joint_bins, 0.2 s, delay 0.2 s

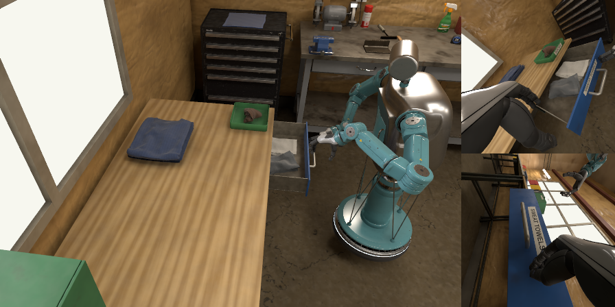R joints 33 46 -80 113 -70 -47 68, 467 -110 731, 85 -2 -53, 36 76 54, 0, tips 14 42 124, 22 52 125, 4 49 123. L joints 79 82 -55 132 80 -64 25, 455 280 964, 5 -3 -100, -89 46 -5, 68, tips 15 -5 124, 21 -89 126, 5 -88 125. Torso joints 212. Base. Camera 697 1545 1979, 11 -76 -64, -99 -14 1

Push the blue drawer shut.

134 124 132 118 132 136 130 0 128 128 128 128 128 128 128 128 128 128 128 128 128 128 128 128 180 128 128 128 128 128 128 128 128 128 128 128 128 128
